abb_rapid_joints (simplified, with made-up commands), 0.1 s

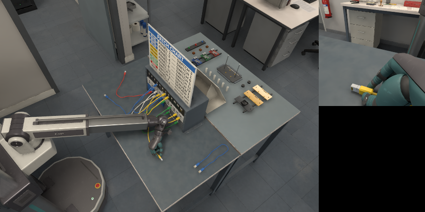R joints 37 79 325 -42 -104 167, 545 -571 14, -12 -55 -83, -97 22 0, 0, tips 17 40 122, 16 63 122, 7 36 86, -9 31 78, -18 32 70. Torso joints 704. Base. Camera 78 -990 1400, 44 40 -80, 67 -74 0
MoveAbsJ [36.9,79.1,324.8,-42.3,-103.7,166.6], v10, fine, tool0;
g_MoveTo 0.0;
Set_thumb [17.1,40.0,121.9];
Set_index [16.0,62.6,122.3];
Set_middle [6.6,36.4,86.3];
Set_ring [-8.6,31.0,77.6];
Set_little [-18.5,32.1,69.8];
Set_torso [703.7];
Set_base [0.0,0.0,0.0];

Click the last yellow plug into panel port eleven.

MoveAbsJ [36.9,78.9,325.5,-42.3,-103.7,166.6], v30, fine, tool0;
Set_thumb [19.1,66.0,106.9];
Set_index [21.0,33.6,110.3];
Set_middle [6.6,34.5,82.8];
Set_ring [-8.6,30.0,73.6];
Set_little [-16.6,31.4,66.6];
Set_base [0.1,0.1,0.0];
